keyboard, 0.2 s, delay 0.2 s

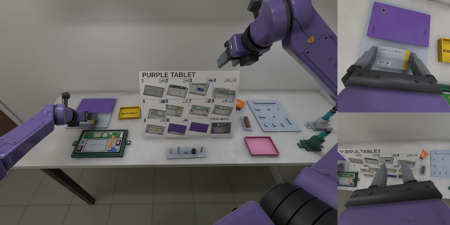R 192 243 467, -13 77 63, 98 0 20, 40. L -417 569 520, -1 77 64, 100 0 1, 91. Base. Head -26 46. Camera 601, 0 72 70, 100 0 0

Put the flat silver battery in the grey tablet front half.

L> d20 r9 s30 x4
